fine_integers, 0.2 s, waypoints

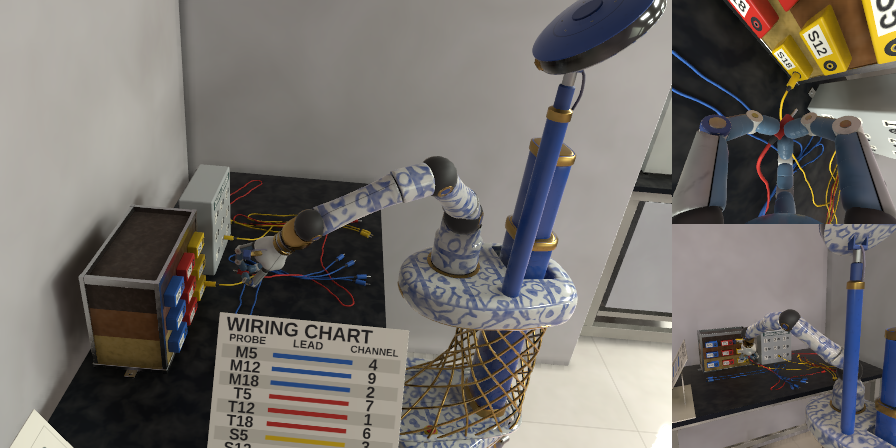R 692 159 108, 61 -31 -73, -6 -93 35, 9, tips 0 -14 132, 8 5 130, -11 8 132. Base. Camera 710 1411 990, -17 -85 -50, -99 15 7
69241,15934,10754,26282,906,9056,897,0,-1414,13220,798,453,12957,-1132,847,13205,0,0,0

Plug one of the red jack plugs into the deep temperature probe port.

72616,20713,11054,26288,3058,10023,0,0,-1158,13090,769,402,12924,-840,446,12914,15,1,0
